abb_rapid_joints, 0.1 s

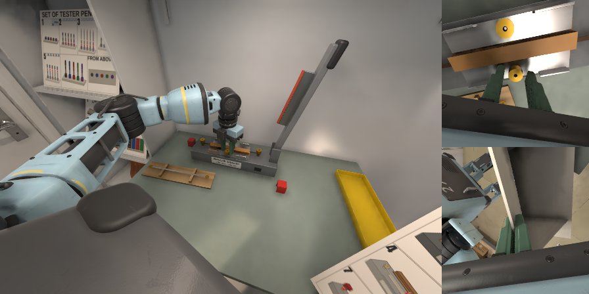R joints 154 65 -110 107 -40 107 -8, 353 -311 281, -41 28 -87, 72 -49 -50, 3. L joints 113 48 -88 86 89 -90 -147, 567 311 88, 1 -1 -100, -8 -100 1, 33. Torso joints 424. Base. Head 37 39. Camera 174 51 484, 62 46 -63, 60 -80 0
T_ROB_R: MoveAbsJ [154.5,65.3,-110.4,106.8,-39.9,107.0,-7.9], vmax, fine, tool0;
T_ROB_R: g_MoveTo 2.7;
T_ROB_L: MoveAbsJ [113.3,47.9,-88.0,85.9,89.3,-89.9,-146.7], vmax, fine, tool0;
T_ROB_L: g_MoveTo 32.6;
Set_torso [423.9];
Set_base [0.0,0.0,0.0];
Set_head [36.7,39.0];

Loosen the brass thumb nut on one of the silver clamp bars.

T_ROB_R: MoveAbsJ [154.4,65.2,-110.4,106.6,-39.6,107.1,-8.0], vmax, fine, tool0;
T_ROB_R: g_MoveTo 0.3;
T_ROB_L: g_MoveTo 3.0;
Set_base [-0.1,0.0,0.0];
Set_head [36.6,39.0];
